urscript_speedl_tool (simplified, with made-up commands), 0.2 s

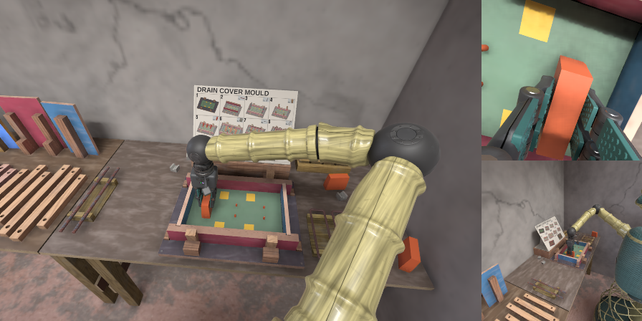R -105 649 514, 0 100 1, -100 0 7, 28. Base. Camera 1492, 2 67 75, 100 -3 0

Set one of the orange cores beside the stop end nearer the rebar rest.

speedl(in_tool([0.003, 0.002, 0.005, 0.00, 0.00, 0.00]), a=5)
rq_move(164)
set_base([0.000, 0.000, 0.00])
